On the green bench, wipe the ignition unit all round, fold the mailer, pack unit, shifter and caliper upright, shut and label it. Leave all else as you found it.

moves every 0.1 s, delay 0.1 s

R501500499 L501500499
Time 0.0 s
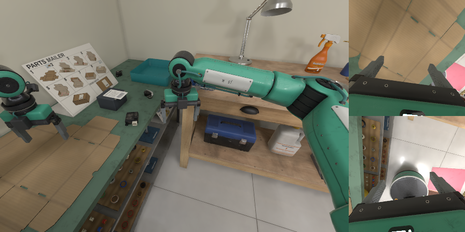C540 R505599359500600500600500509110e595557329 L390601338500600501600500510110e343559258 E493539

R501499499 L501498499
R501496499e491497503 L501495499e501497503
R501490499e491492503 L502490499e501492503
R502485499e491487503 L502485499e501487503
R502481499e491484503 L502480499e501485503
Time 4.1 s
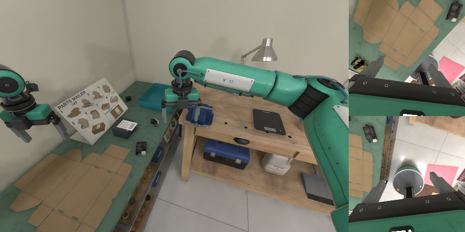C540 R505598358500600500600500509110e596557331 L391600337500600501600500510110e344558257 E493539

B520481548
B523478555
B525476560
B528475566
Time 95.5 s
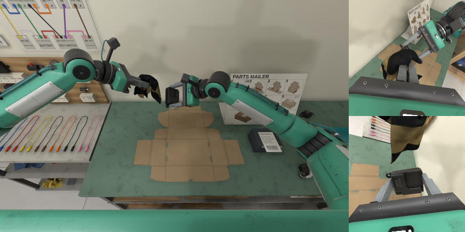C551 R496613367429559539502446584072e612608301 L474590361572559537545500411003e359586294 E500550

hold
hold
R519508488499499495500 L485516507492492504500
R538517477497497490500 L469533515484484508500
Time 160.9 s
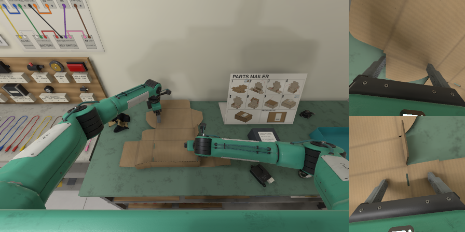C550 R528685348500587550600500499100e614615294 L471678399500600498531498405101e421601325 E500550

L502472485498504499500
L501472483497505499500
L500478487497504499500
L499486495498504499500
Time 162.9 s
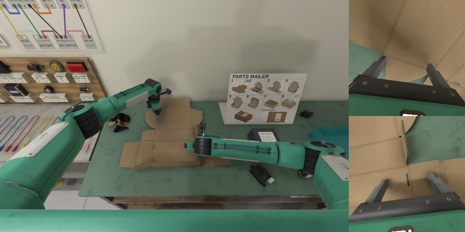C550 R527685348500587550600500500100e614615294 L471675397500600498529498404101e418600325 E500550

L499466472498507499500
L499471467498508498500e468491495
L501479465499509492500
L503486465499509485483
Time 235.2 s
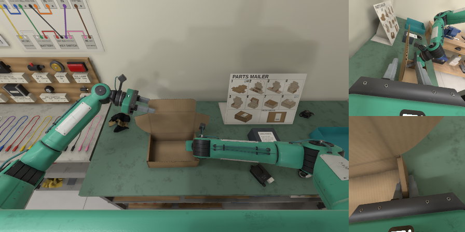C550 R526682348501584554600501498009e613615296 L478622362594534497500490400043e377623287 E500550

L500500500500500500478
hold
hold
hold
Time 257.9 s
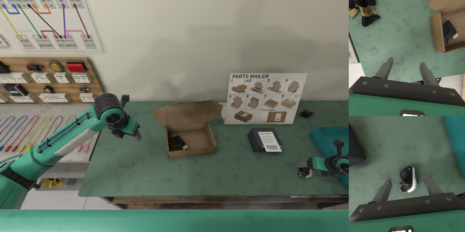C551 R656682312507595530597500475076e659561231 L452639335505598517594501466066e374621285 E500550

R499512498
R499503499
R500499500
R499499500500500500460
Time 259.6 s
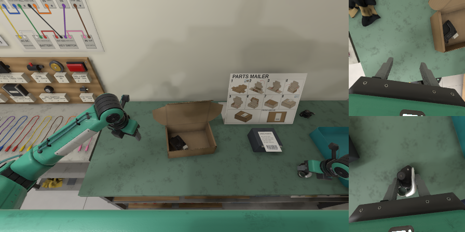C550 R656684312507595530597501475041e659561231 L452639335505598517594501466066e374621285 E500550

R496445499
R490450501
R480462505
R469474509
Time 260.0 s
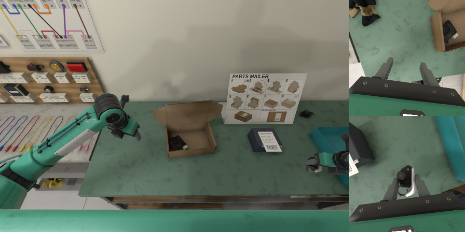C550 R654663312507595530597501475041e658553222 L452639335505598517594501466066e374621285 E500550

R457486512
R450493514
R446497514
R445497515
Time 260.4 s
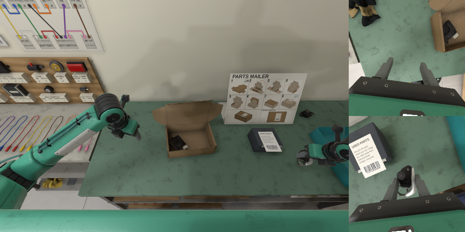C550 R636658318507595530597500475041e659557228 L452639335505598517594501466066e374621285 E500550

R445497514
R446497514
R446498514e495522540
R445498515e493521543
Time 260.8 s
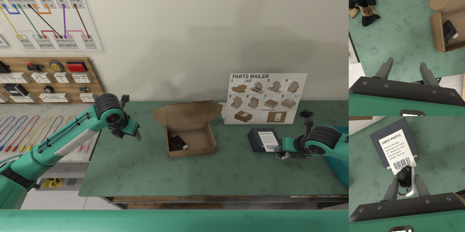C550 R613657325507595530597500475041e658566242 L452639335505598517594501466066e374621285 E500550

R445496515e490521545
R446498514
R446497514
R446497514
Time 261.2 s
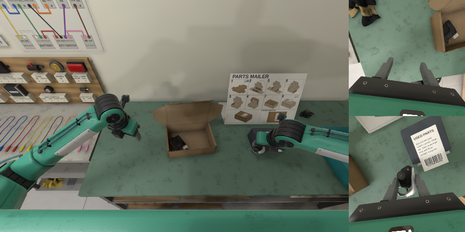C551 R587656332507595530597500476041e653576261 L452639335505598517594501466066e374621285 E500550

R445497514
R446498514e471521549
R446498514e468518548
R446497514e465517546
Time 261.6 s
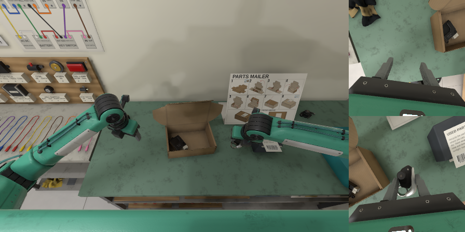C551 R568656338508595530597500475041e642585281 L452639335505598517594501466066e374621284 E500550

R446497514e462518543
R446497514e459516541
R446497514e457514539
R447498514e455512536
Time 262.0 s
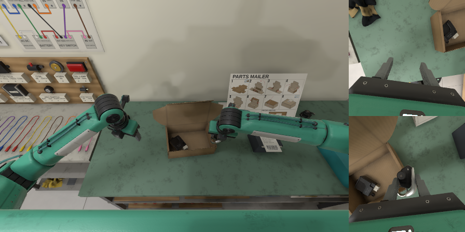C551 R545655345508595530597500476041e625592299 L452640335505598517594501466066e374622284 E500550

R449500515e454511532
R454503517
R469513519
R485524521501499501500
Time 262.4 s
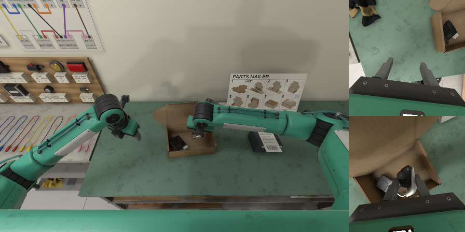C551 R525657353508595530597500476041e608597310 L452639335506598517594501466066e374621284 E500550

R496532519
R500534514e490512499
R501534507e492512498
R501531501e493513497
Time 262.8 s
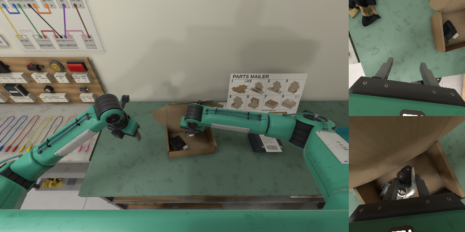C551 R522670360507595530597500476041e604602310 L452639335506598517594501466066e374621284 E500550

R502527498
R502520499
R501510499
R500503499
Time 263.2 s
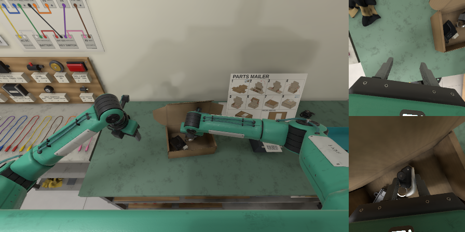C551 R522681361507595531597501476041e602606309 L452639335506598517594500466066e374621284 E500550

R500499499
hold
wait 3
R502499500
hold
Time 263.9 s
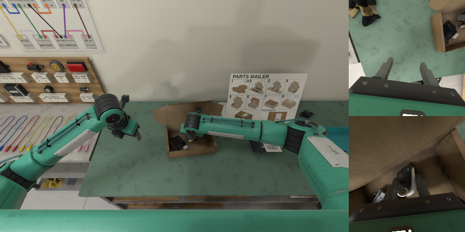C551 R523681361507595531597501476041e603606309 L452639335506598517594500466066e374621284 E500550

hold
hold
R500500499
R500502499
R500504499
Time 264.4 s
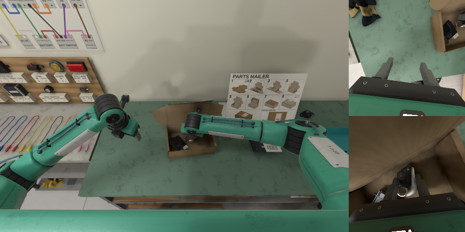C551 R523682361507595531597501476041e602607308 L452639335506598517594500466066e374621284 E500550

R500505499
R500505499
R500499499
hold
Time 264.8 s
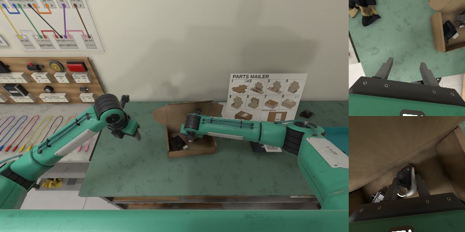C551 R523683361507595531597500476041e602607309 L452639335506598517594500466066e374621284 E500550

hold
hold
hold
hold
R501499499500500500513
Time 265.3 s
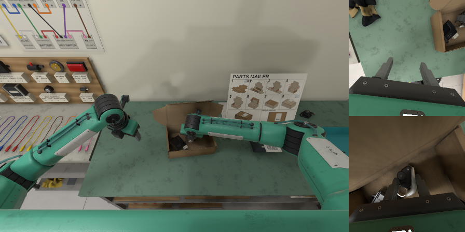C551 R523683361507595531597501476041e602607308 L452639335506598517594500466066e374621284 E500550

hold
hold
hold
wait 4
R499485495 L500482499e495485512
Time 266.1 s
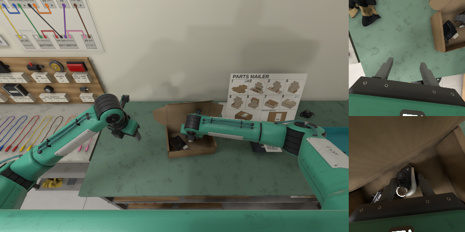C551 R523683361507595531597501476054e602607308 L452639335506598517594500466066e374621284 E500550

R498471490 L501466499e490469523
R499461487 L501458499e489461527
R503458485499501499500 L501461498e491463523
R508454485499500499500 L500475499e494476514
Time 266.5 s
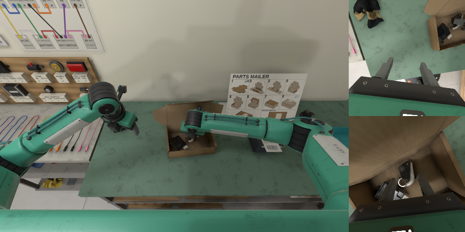C551 R523669356507595531597500476054e606602309 L452624335506598517594501466066e370607294 E500550

R513453486499498500503 L500491499
R526459489498493500500
R538466492497487499500
R546471495496484499500e544470479
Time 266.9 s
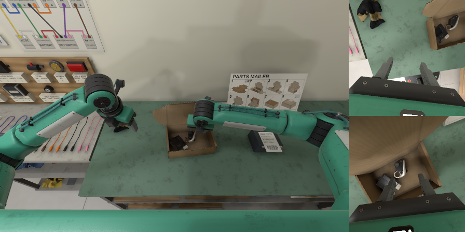C551 R533651351505596529599499486057e619592305 L452622335506598517594500466066e370605295 E500550

R548472495496483499503e544470474
R549473495497483499500e541472470
R548473495497483500500
R548472496497483500500
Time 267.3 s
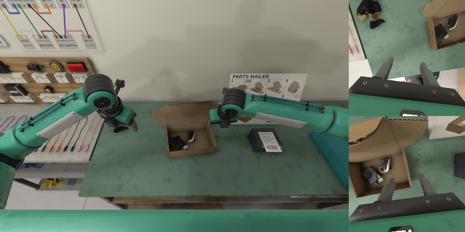C551 R553640349499597525599499512060e636580292 L452622335506598517594500466066e369605295 E500550

R548473496496483499504
R548473496496483499500
R549473496497484499500
R549473495497484499500
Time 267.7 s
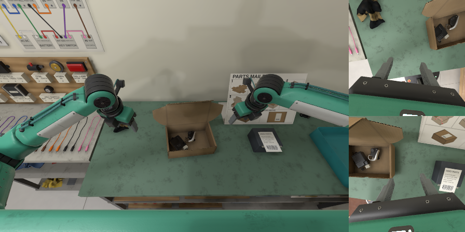C551 R576627347493598518592499539064e648571276 L452622335506598517594500466066e369605295 E500550

R545474495497484499500
R528483497498490499500
R509494498499496500503
hold
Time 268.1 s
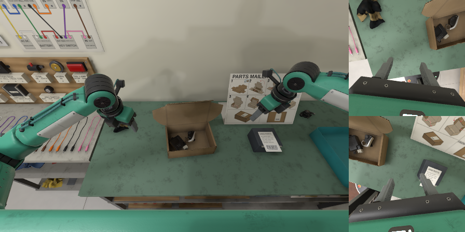C550 R586622346491598515587500550064e652567267 L452622335506598517594501466066e369605295 E500550

hold
hold
hold
hold
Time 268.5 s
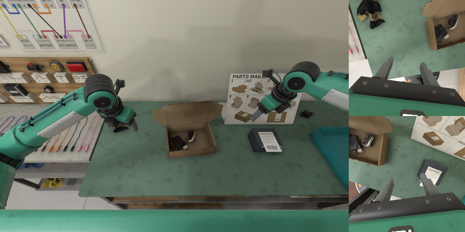C551 R586622346491599515587500550067e652567267 L452622335506598517594500466066e369605295 E500550

hold
R498499499
hold
R499499499
hold
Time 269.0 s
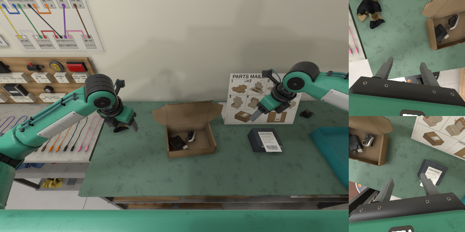C551 R586622346491599515587500550067e652567268 L452622335506598517594500466066e369605295 E500550

hold
B500497502
B499487508
B498472517
R503500499500500500500 B497459526
B497448532
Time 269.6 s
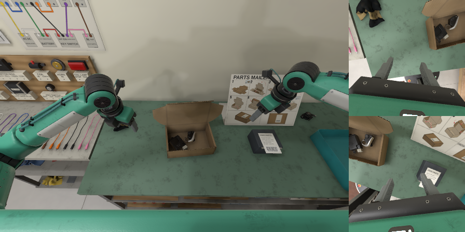C551 R586621346492599515587500550067e656567269 L453622335506598517594500466066e373605293 E500550

B497441535
B497438538
B497440538
B497445534
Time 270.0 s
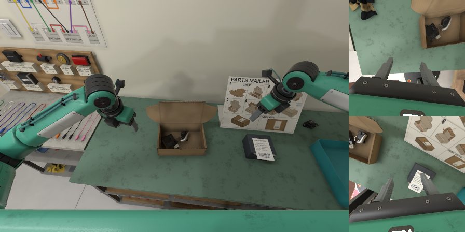C550 R585622346491599515587500550067e654567270 L452622335505598517594501466066e371605293 E500550

B497454529
B498465522
B499479513
hold
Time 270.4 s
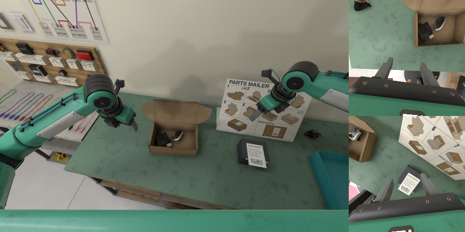C550 R585622346491599515587500550067e650568268 L451622335505598517594501466066e367605295 E500550

hold
hold
hold
hold
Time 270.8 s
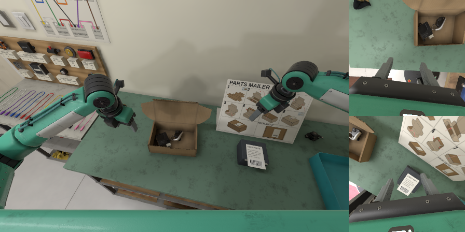C551 R586622346492599515587500550067e653567268 L452622335506598517594500466066e370605295 E500550

hold
hold
hold
hold
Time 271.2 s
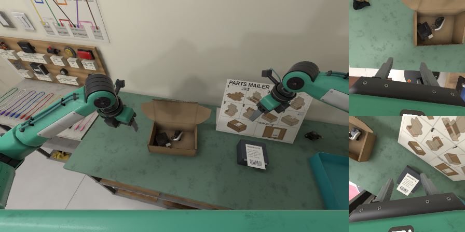C551 R586622346491599515587500550067e652567268 L452622335506598517594501466066e369605295 E500550

R499503499e499504502 L499503499e501504500
R500510499e499512502 L500510499e501511500
R500518499e499518502 L500518499e500518500
R500524499e499522502 L500524499e500522499
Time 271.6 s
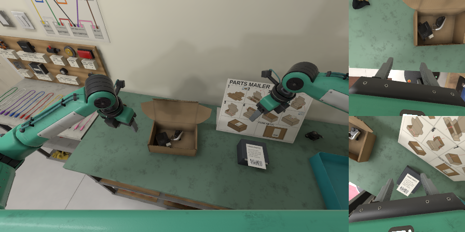C550 R586623346491599515587500550067e652569268 L452623335506598517594500466066e369606295 E500550

R499524499e499522502 L499524499e500522499
R499520499e499521502 L499521499e500521500
R499519499e499521502 L499520499e500521501
R500517499e499522501 L499517499e501521502
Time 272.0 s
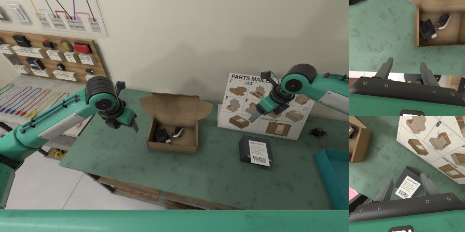C551 R586623346491599515587500550067e652569268 L452624335506598517594500466066e369606295 E500550

R500510499e499517501 L499510499e501516503
hold
hold
hold
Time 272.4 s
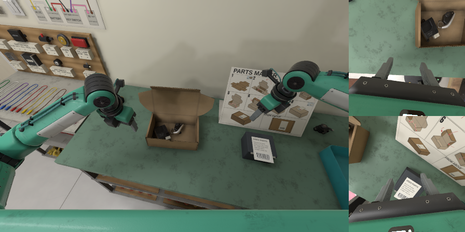C551 R586621346491599515587500550067e652567268 L452621335506598517594501466066e369605295 E500550

hold
hold
R518486501500494499510
R537473502500488498520
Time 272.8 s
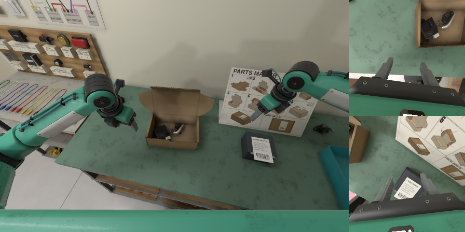C551 R588620346492599514585500553072e653567266 L452622335506598517594500466066e369605295 E500550

R546467502499486498500
R547469502499485497500
R548472504499484497500
R549476504499484497500
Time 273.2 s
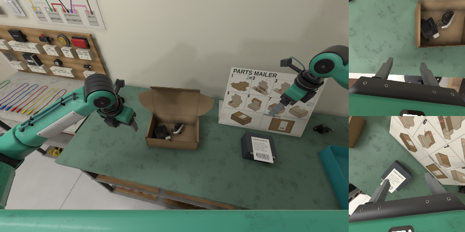C551 R609607348492599511571498570087e655563259 L452622335506598517594500466066e369605295 E500550

R550481504499484497500
R552486503499483497500
R553491503499483498500
R554496504500483498500e501497499
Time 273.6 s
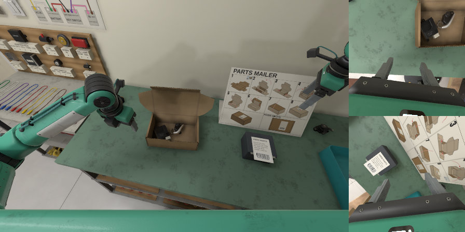C551 R631601349492599508552498586087e656561255 L452622335506598517594500466066e369605295 E500550

R553507504500483497500e500498500
R551516503499483497500e500499502
R548524503499484498500e498504505
R547526504500484498500e498506508
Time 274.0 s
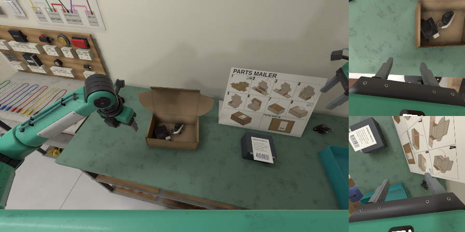C551 R650606351493600505532498595087e656562255 L452622335506598517594500466066e369605295 E500550

R545531503499485498500e497505510
R542534503499486498500e496506514
R540536503500487498500e495509517
R539537503500487498500
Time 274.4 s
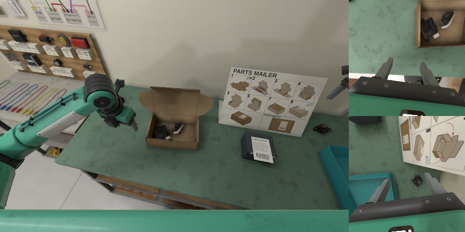C551 R672621352493600502508499600087e655564260 L452622335506598517594500466066e369605295 E500550

R538538502500487498500
R537540502499488498500
R536541503499488498500
R533538503500489498500
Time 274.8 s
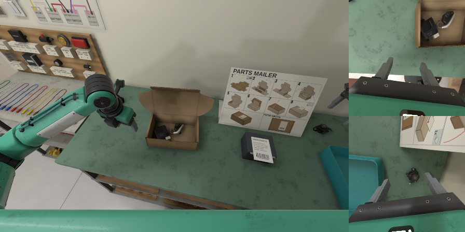C551 R688638354494600499490500599087e651570270 L452622335506598517594501466066e369605295 E500550

R520524501500493499500
R506508500
hold
hold
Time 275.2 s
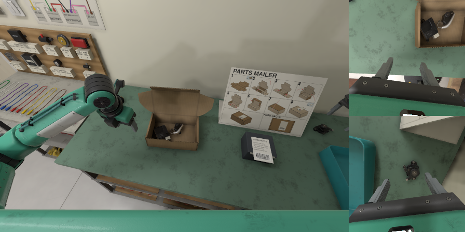C551 R693645354494600499483500599087e647574276 L452622335506598517594501466066e369605295 E500550

R499499499500500499500
hold
R500506504501498497500
R503518510502496491500
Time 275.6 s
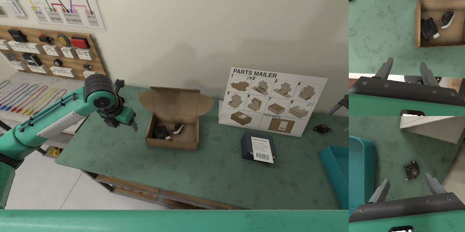C551 R694645354495600499483500599087e647574276 L452622335506598517594501466066e369605295 E500550

R504528512502496490500
R502532508502497493500
R501530503
R499524500
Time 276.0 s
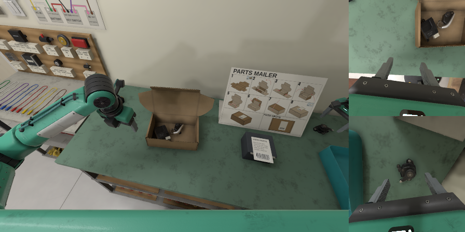C551 R695658358506600501478500598087e644580281 L452622335506598517594500466066e369605295 E500550

R499519499500500499500
R499517499
R499514499
hold
